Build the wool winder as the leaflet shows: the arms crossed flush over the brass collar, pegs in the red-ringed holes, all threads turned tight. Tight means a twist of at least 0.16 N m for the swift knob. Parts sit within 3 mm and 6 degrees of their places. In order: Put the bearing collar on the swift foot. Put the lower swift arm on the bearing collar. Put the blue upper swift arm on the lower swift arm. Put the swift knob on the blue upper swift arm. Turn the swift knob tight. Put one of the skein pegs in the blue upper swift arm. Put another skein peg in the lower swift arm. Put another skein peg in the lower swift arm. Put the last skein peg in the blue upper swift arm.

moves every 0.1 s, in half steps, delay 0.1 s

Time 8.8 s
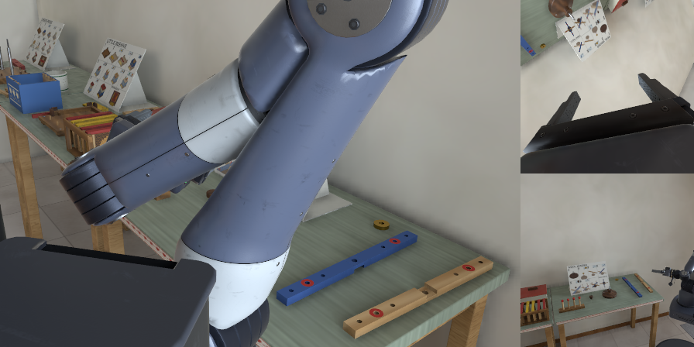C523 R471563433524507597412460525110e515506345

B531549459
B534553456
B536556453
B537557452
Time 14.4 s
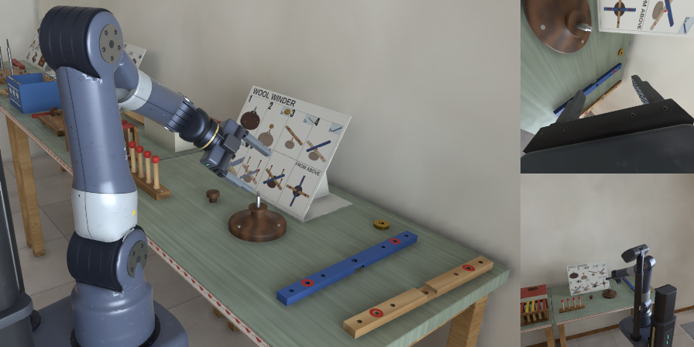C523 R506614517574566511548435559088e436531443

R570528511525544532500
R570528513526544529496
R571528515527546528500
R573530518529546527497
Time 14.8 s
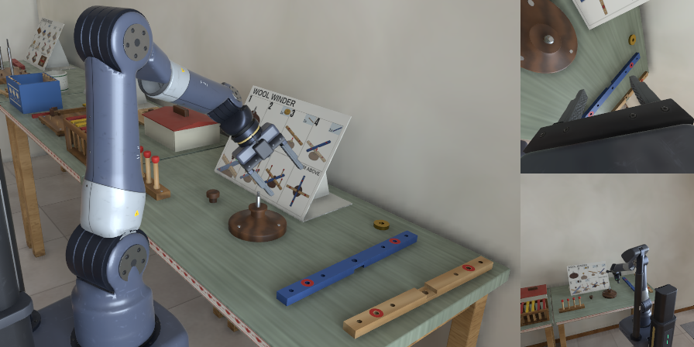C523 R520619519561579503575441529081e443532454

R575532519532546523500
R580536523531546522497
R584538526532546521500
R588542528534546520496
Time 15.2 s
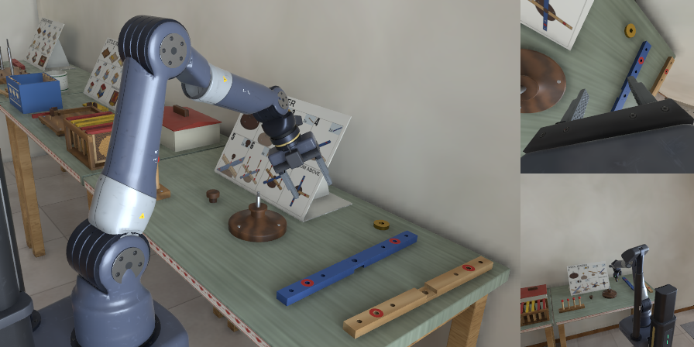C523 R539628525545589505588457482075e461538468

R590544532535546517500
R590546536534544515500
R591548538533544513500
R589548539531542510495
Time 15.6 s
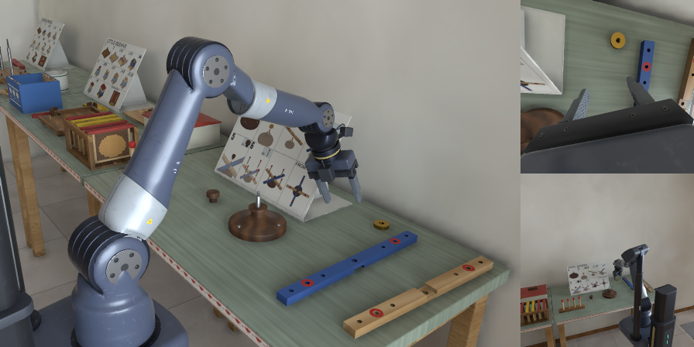C523 R557637532537592513581475448071e474546475

R587548540530538508500
R585546539527534507500
R569538532521526504500
R551528524517520502500
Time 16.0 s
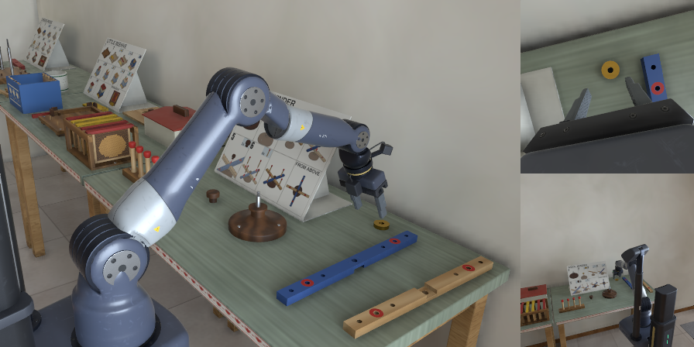C523 R578649541535591522562495422066e493564483

R529516515512512500500
R517510509506506499500
R506502503502502499500
hold
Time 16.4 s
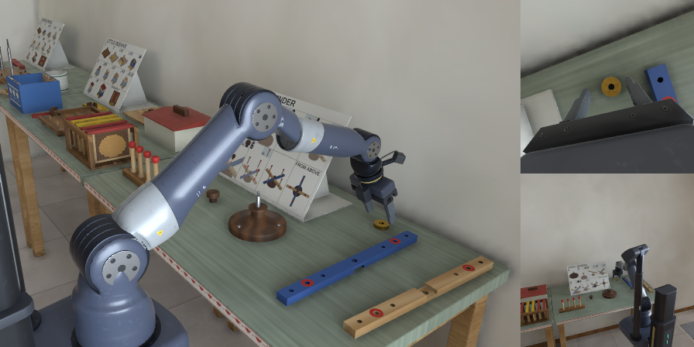C523 R582651544536590525557500418066e496568485

hold
hold
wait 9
R498500492
R498504488
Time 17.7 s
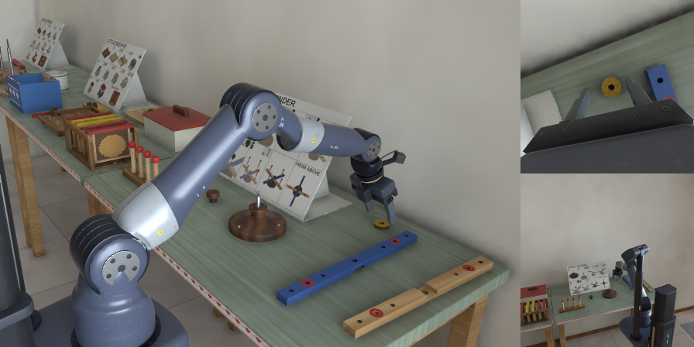C523 R582651543536590525558499418066e496568485

R502514492
R503522498500500500492
R504522500
R503516501
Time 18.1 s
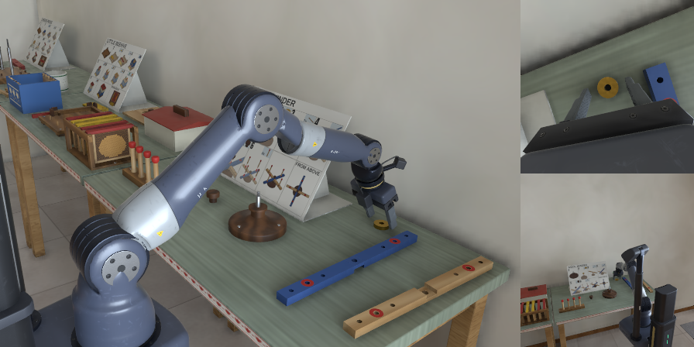C523 R583655542536590525557500418066e497569484

hold
R500500500
hold
R499500498
hold
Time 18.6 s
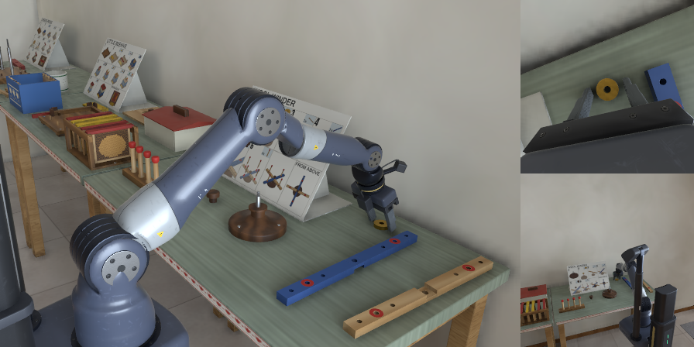C523 R583657542536590525557500418058e498570485

hold
hold
R497498499500500500470
hold
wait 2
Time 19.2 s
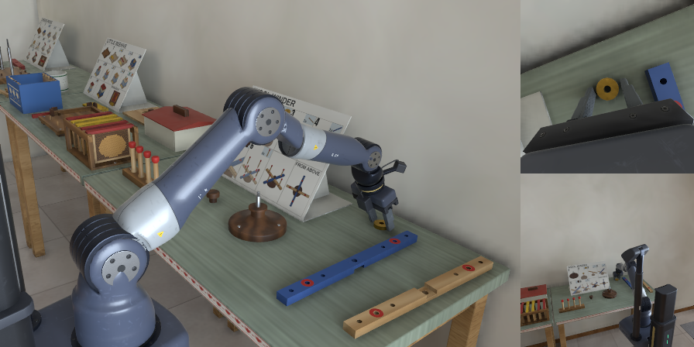C523 R583657542536590525557499418044e498570485

hold
hold
R499492498
R499480498
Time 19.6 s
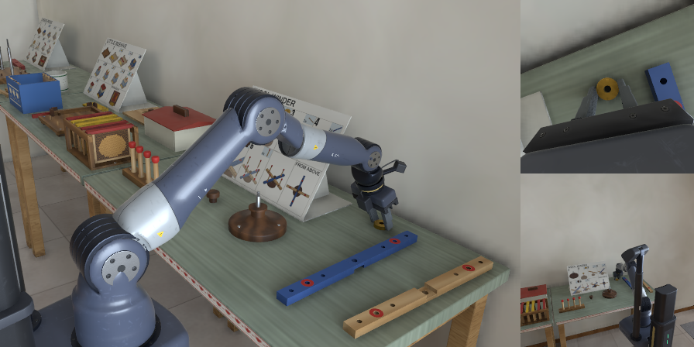C523 R583656542536590525557499418039e498570485

R484464496
R459452489502498499500
R434448485502494499500
R416452481500490500500
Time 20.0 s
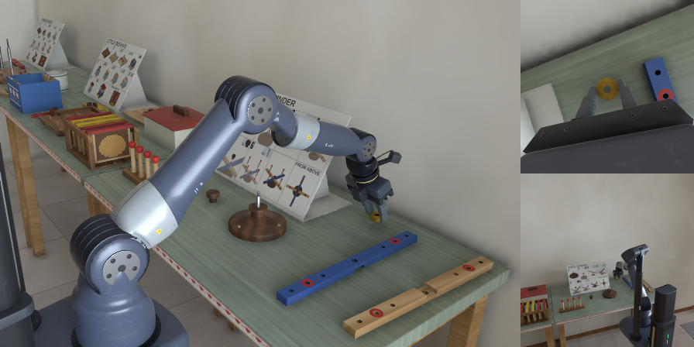C523 R575647541536589526559500419039e491560481

R407458482498488501500
R401462483499486503500
R399466484501484502500
R400470486500484500500
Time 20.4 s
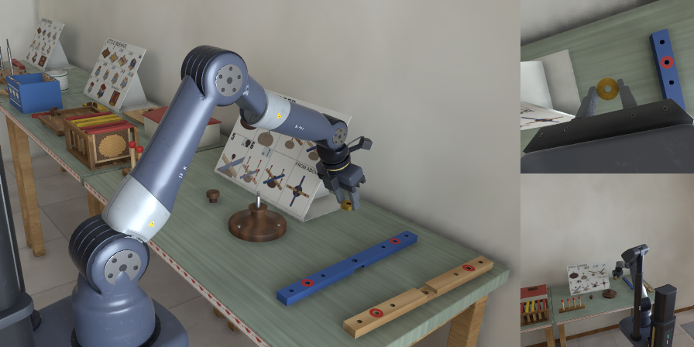C523 R554640537533590530567500426039e476547474

R396470488498484501500
R396470490499484503500
R395472493501486502500
R394474496500486500500
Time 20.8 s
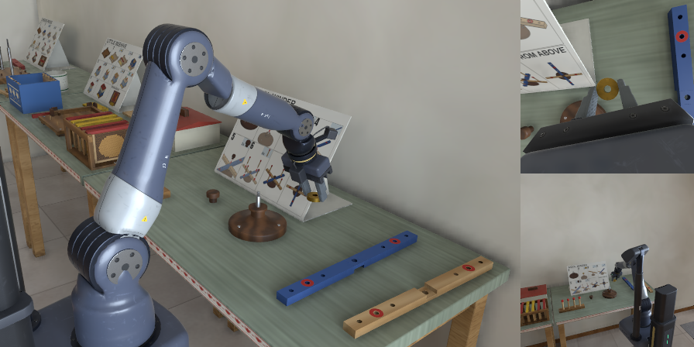C523 R531634535529590533575500434039e461538467

R398474498500486500500
R400476502499488503500
R409480506499490503500
R425488510500494500500
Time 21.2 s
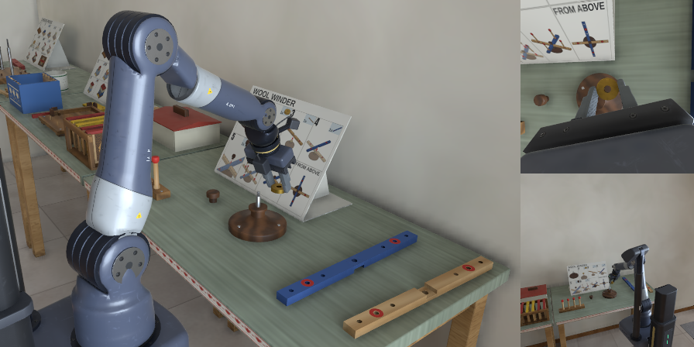C523 R512629535526590535580500440039e452534461

R449496508
R471500505
R488502502
hold
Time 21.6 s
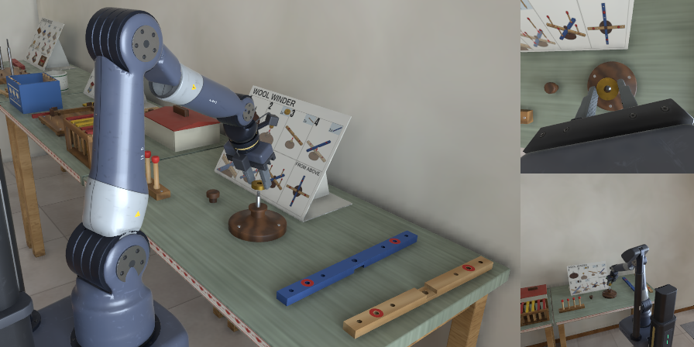C523 R502629537526590536581500442039e446533457

hold
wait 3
R502500499
hold
hold
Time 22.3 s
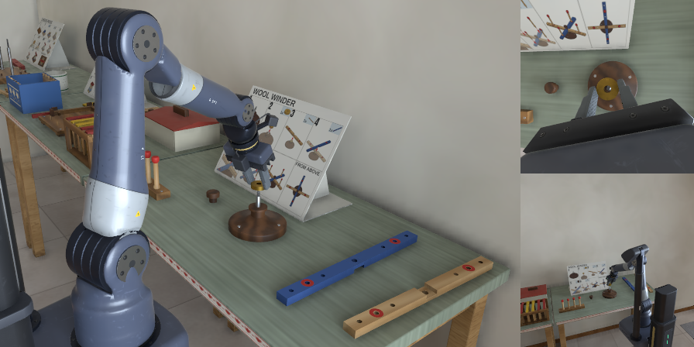C523 R502629537526590536581500442039e446533458

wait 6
R500506500
R499516498
R499522498
R501524497
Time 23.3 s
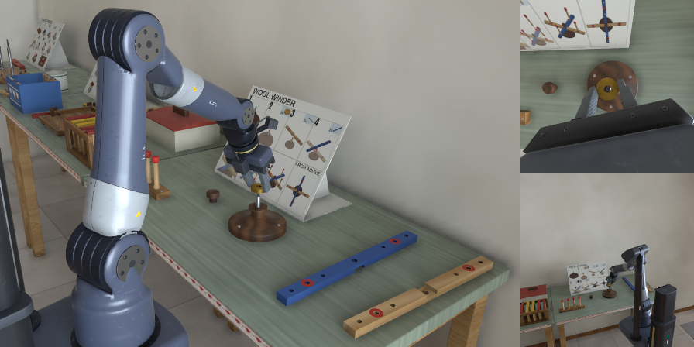C523 R502632537526590536581500442039e447533458

R501526497
R499526498
R500524500
R502524499
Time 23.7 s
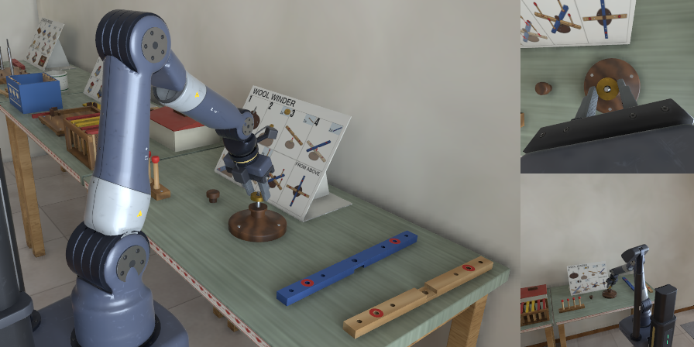C523 R502637537526590536581500442039e449534461

R501522497
R499518498
R499510498
hold
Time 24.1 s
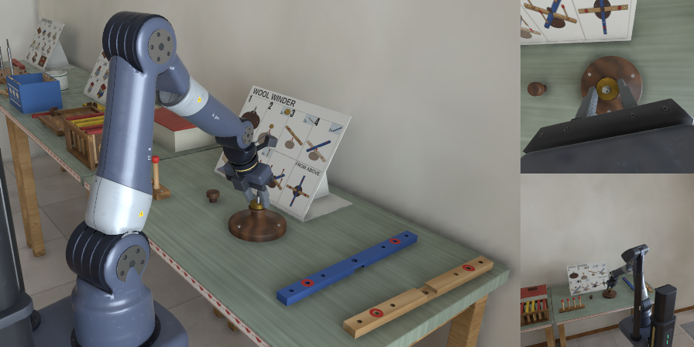C523 R502642537526590536581500442039e451535464

hold
R502500499500500500517
hold
hold
hold
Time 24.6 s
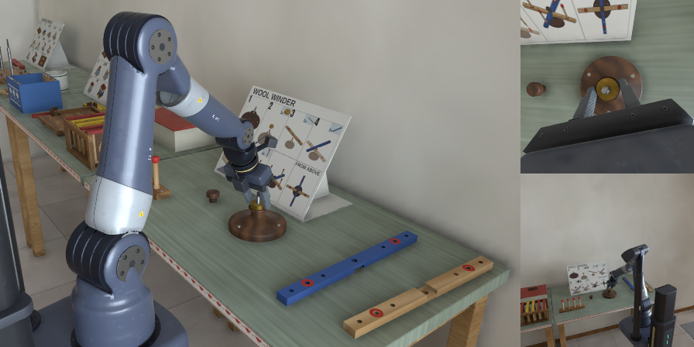C523 R503642537526590536581500442049e451535464

R499498498
hold
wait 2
R500490491
R502478478
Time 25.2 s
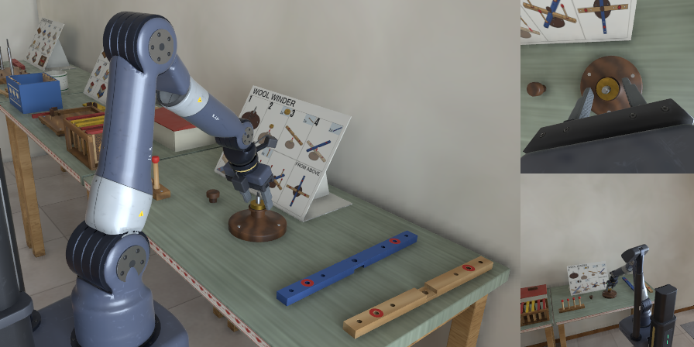C523 R502642537526590536581500442056e451535464

R507474452
R517476426500502500500
R531484409500506500500
R541494403500508500500
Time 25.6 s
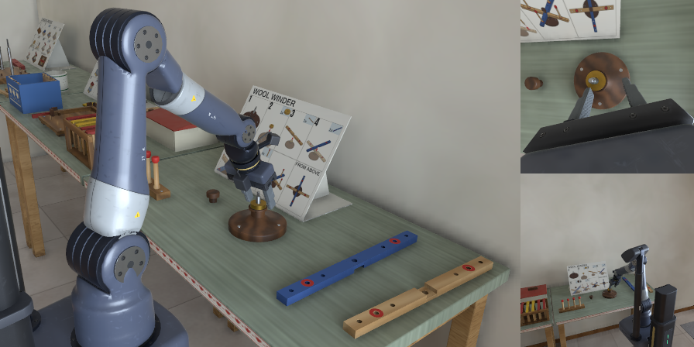C523 R504637527526590536581500441056e447533456

R550500402498510501500
R557504403498512501500
R565510408498512501500
R570512412500512500500
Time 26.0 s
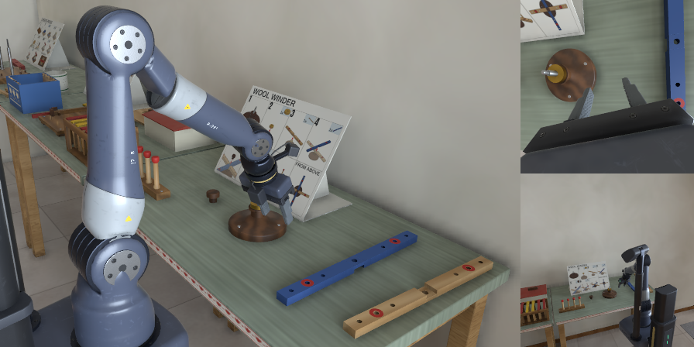C523 R514637506528590534577500436056e445532449

R574514416500512500500
R579514420497512499500
R586516425497514499500
R588518432498512501500
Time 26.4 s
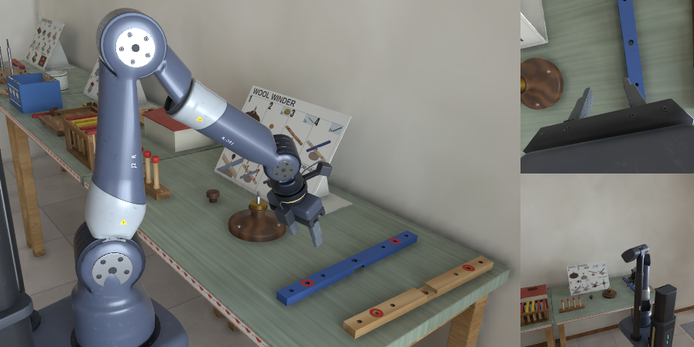C523 R530640488530590531571500429056e452533448

R591518434498512501500
R594518439499512498500
R596518446499512498500
R599520451500512500500
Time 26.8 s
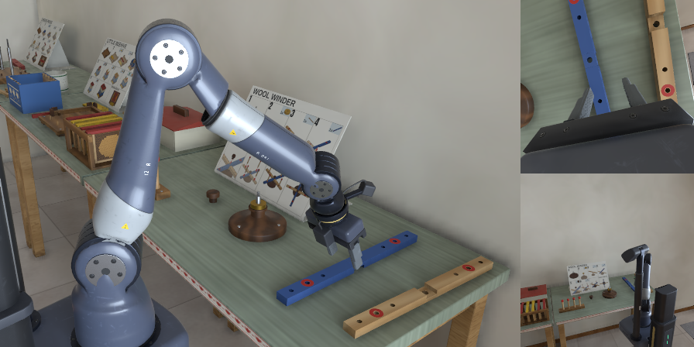C523 R549643474533590528564500423056e467537448

R598520458500510500500
R597520463497508499500
R584520473499506498500
R562516483
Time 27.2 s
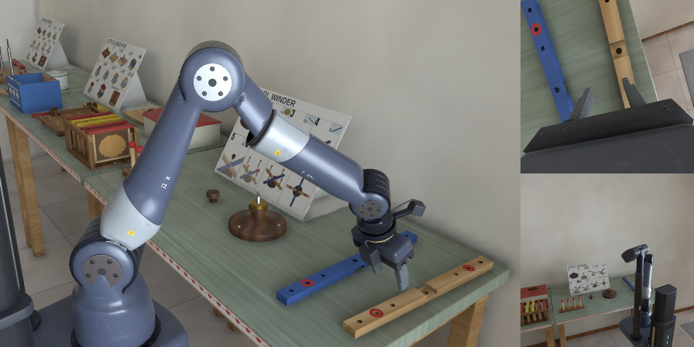C523 R574648464534591525558500419056e487547445

R541512491
R521508497
R509504500
hold
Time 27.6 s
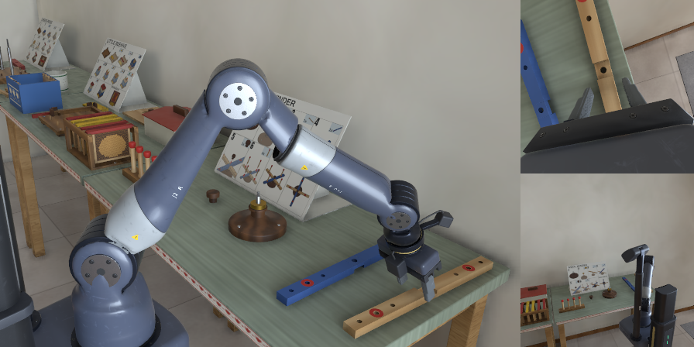C523 R582651462535590525558500418056e492551445

hold
hold
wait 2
R497498502
hold
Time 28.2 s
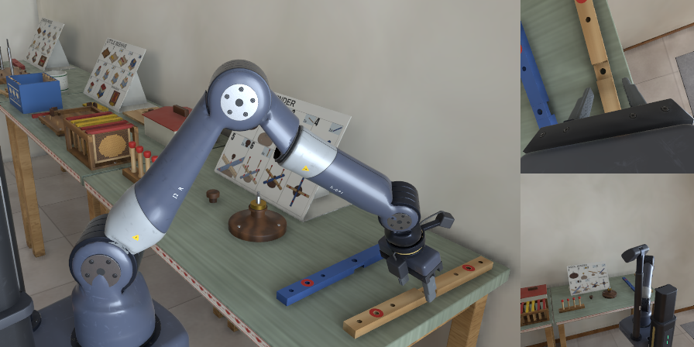C523 R582651462535590525557500418056e492551445

hold
R497498499
hold
R497500499
R498512501
R499522503498502501494
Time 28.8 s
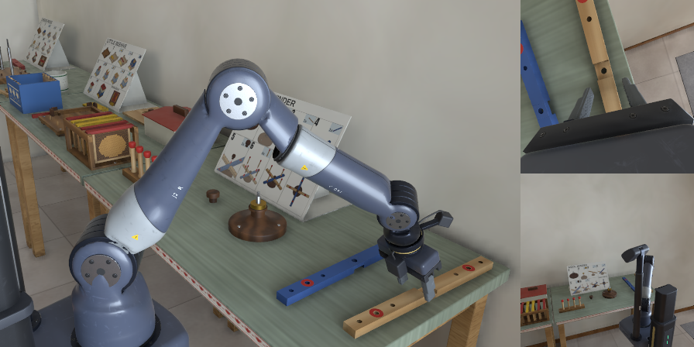C523 R581651462535590525558500418056e492550445

R500526504
R502524503
R501516502
hold
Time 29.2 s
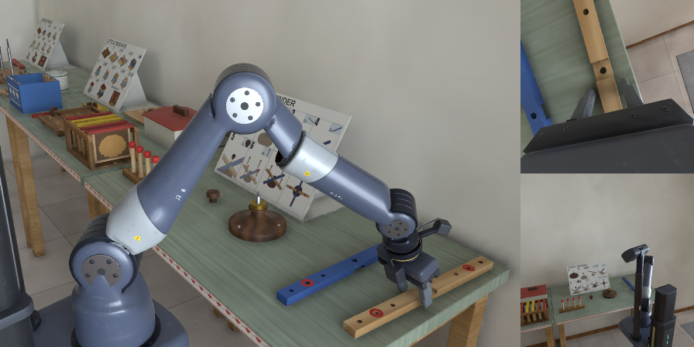C523 R582657463534591524557500418050e495553446

hold
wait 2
R499498498502500499470
hold
hold
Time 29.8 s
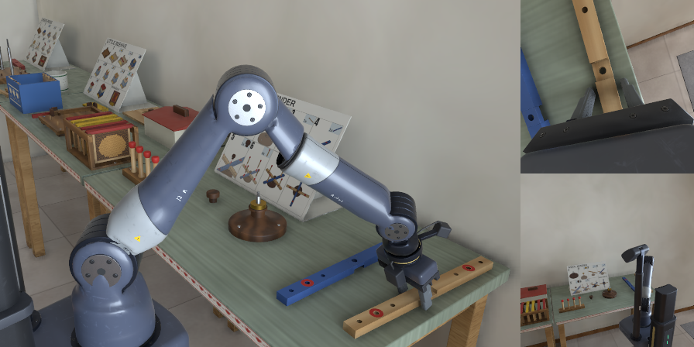C523 R582657463535591524557500418049e495553446

hold
hold
hold
R498492501
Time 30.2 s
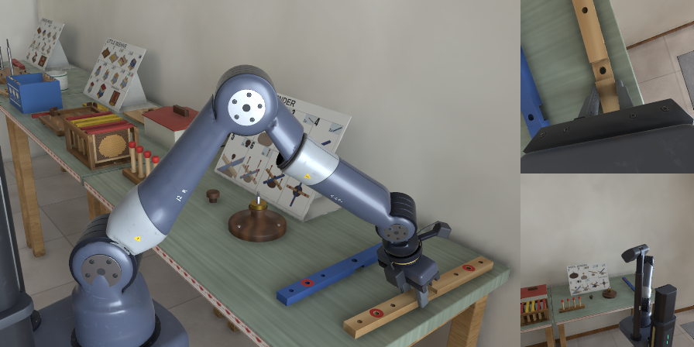C523 R582657463535590524557500418032e495553446

R496478500
R481460504500496500500
R458442508500492500500
R435430516499486498500
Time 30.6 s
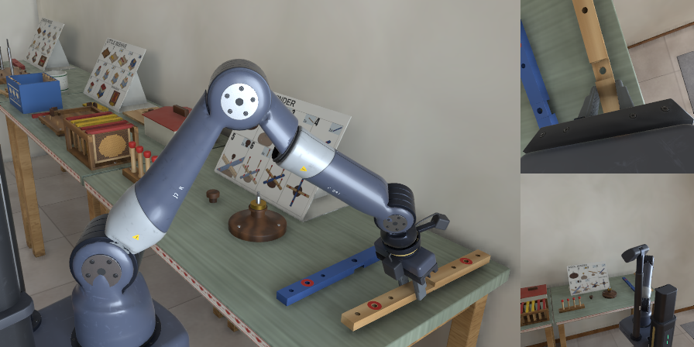C523 R577649464534591525559500419032e489548446

R419432523500478500500
R411436530500472500500
R406440537502468499500
R405446543501466502500
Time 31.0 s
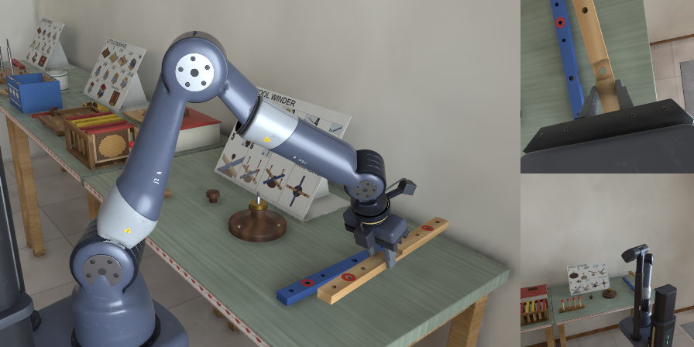C523 R558635470529590531574499433032e471538446

R407452546501466502500
R406456553500462500500
R410462556500462500500
R413466561501462502500
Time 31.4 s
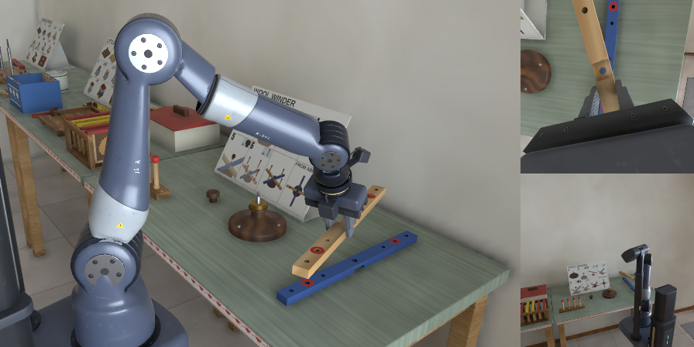C523 R538626481520591537589499455032e455533446

R416472566503462501500
R416476575503462501500
R418482583501462502500
R423490587500464500500
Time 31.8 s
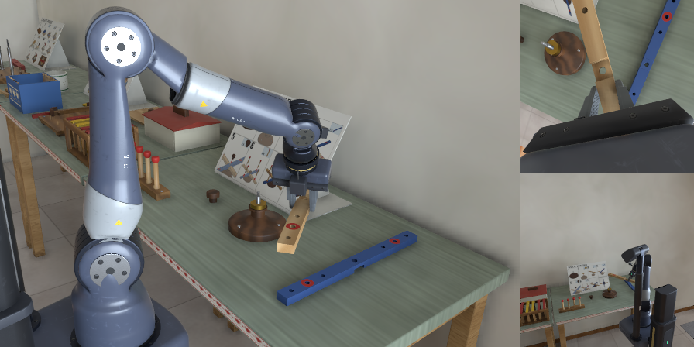C523 R520621497508591541598500482032e445532446

R431498590502466499500
R439506595503468501500
R446518600501472502500
R461526589501478502500
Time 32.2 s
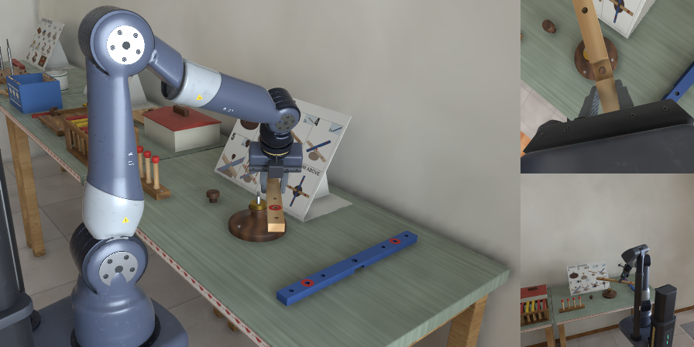C523 R507623517498591542600500505032e447532450

R476532571503486501500
R486530547503494501500
R493524525
R500514509
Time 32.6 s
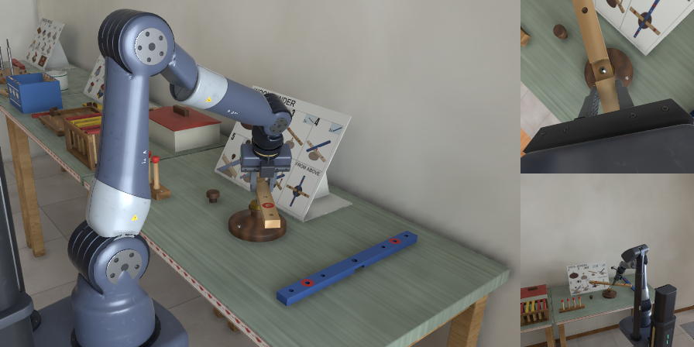C523 R503629528495591542599500512032e451533456

R501506502
hold
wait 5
R502498499
hold
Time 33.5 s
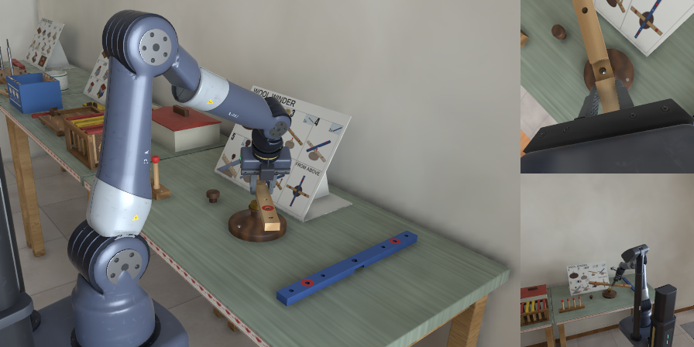C523 R504630529495591542599500512032e452534457

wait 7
R499500498
R496502498
R495506499
R495508499
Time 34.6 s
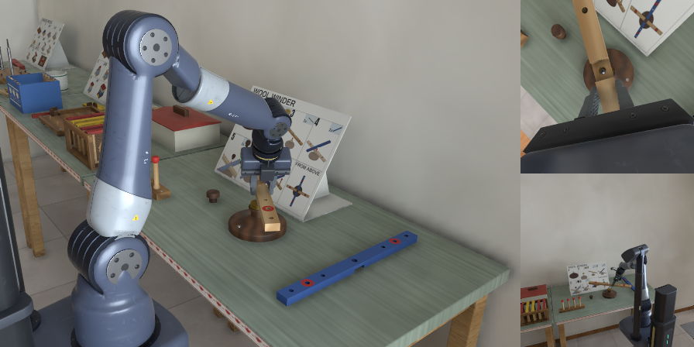C523 R503631529495591542599500512032e452534457

R497508499
R500508500
R500508500
R499508498
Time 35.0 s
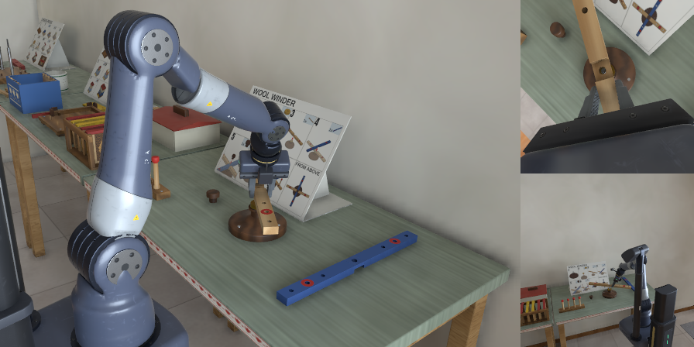C523 R503633529495591542599500512032e453534458

R501508497
R501510497
R499510498
R500508500
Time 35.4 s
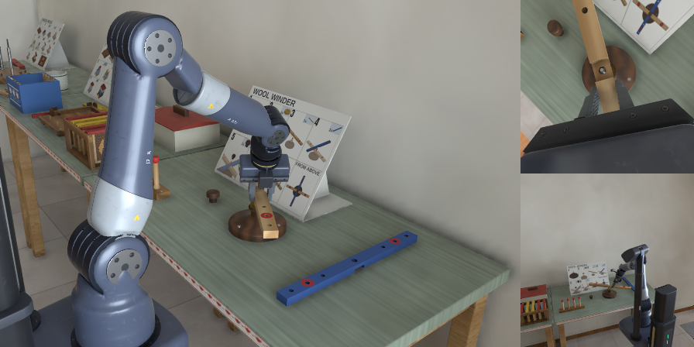C523 R503635529495590542599500512032e454534459

R501508497
R501508497
R499510498
R499510498
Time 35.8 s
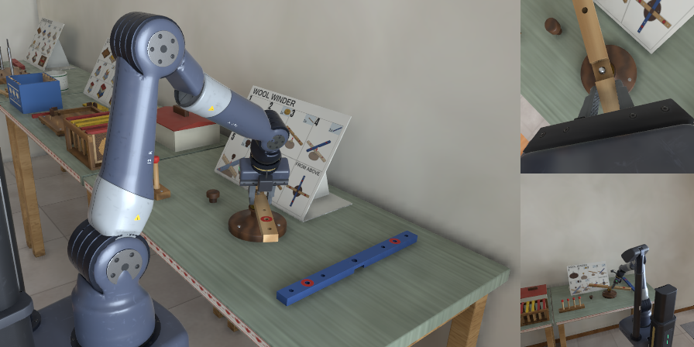C523 R503638529495590542599500512032e455535460

R501508497
R501506497
R501506497
hold
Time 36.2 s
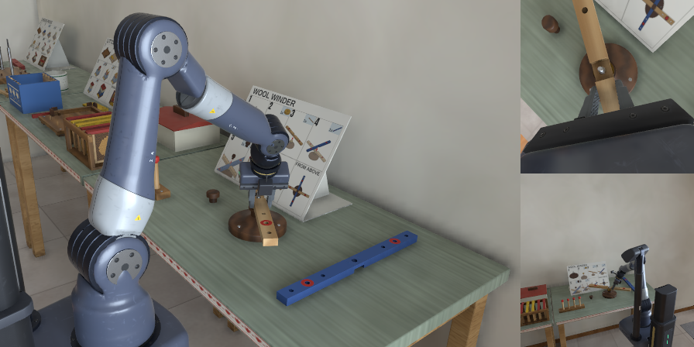C523 R503639529495590542599500512032e456535460

R499500498
hold
hold
R499500498500500500516
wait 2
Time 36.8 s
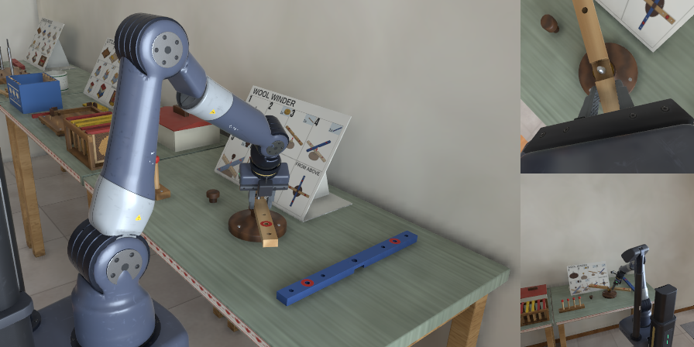C523 R503640529495590542599500512032e456535460

hold
hold
hold
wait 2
R501488495
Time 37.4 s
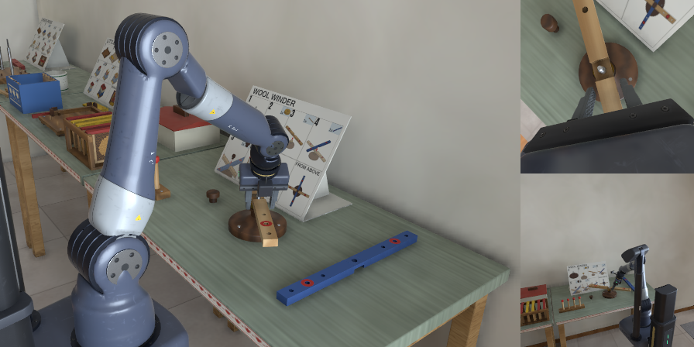C523 R503640529495590542599500512048e456535460

R507476489500502500500
R520458475500510500500
R539450459500522500500
R565454440500538500500
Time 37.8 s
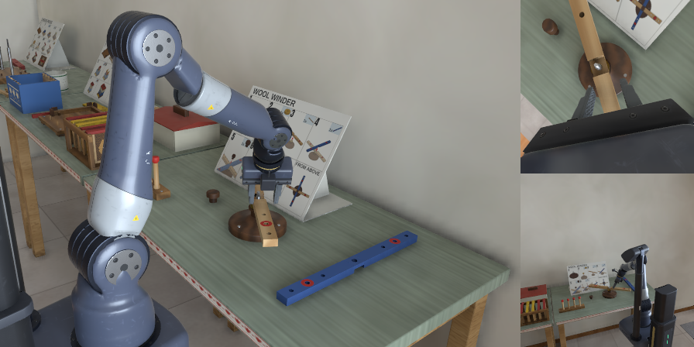C523 R507632523499590543600500504048e452534455

R585468424498550501508
R595492416498558501500
R595516416497564499500
R595540416497566499500
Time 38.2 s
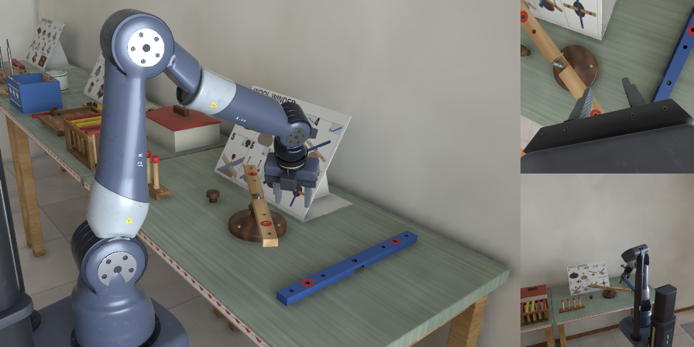C523 R527630506516591539593500462056e453533451

R589554422497562499500
R580566429497556499500
R569570440498546501500
R551562457500532500500
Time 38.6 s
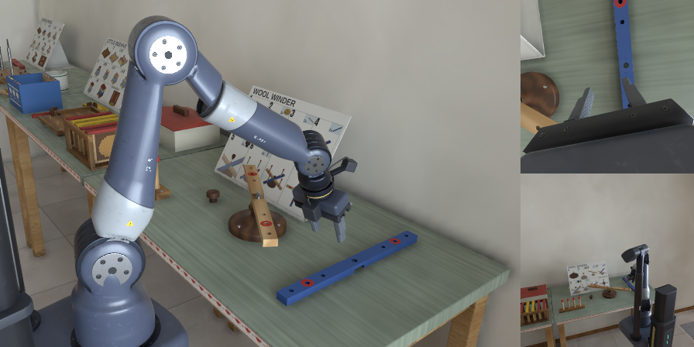C523 R544643491529591529570501428056e465537453

R536550470499518498500
R519534485499508498500
R510520494
R503508498
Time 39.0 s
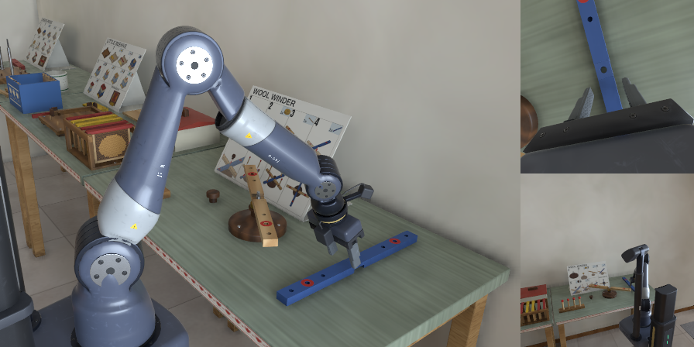C523 R549651487532591526563500423056e473540454

hold
R497500499
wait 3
R497506499
R496512500
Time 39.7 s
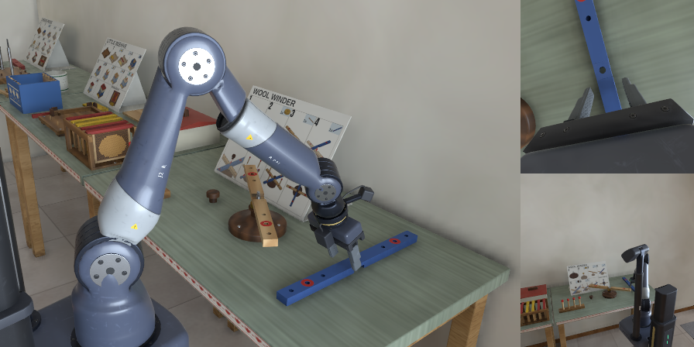C523 R549651487532591526563500423056e473540454

R497520502
R500524504500500500494
R503520505
R504514502
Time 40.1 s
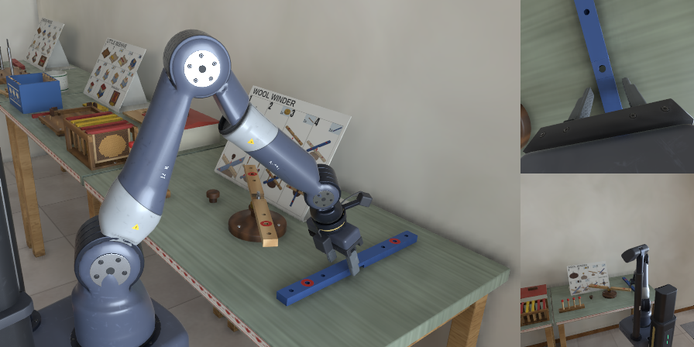C523 R549655487532591526563500423055e475541455

R503506501
R500502500
hold
hold
